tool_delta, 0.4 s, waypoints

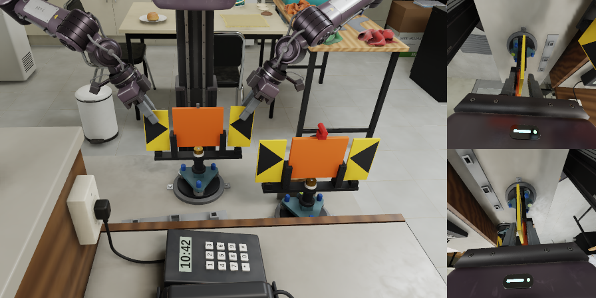R -177 502 848, 50 87 4, -7 0 100, 21. L 69 492 866, -52 85 -4, 7 -1 -100, 27. Base. Camera 764, 2 58 81, 100 -3 0

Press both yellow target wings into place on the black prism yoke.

R500500500500500500479 L500500501500500500473 B500500500
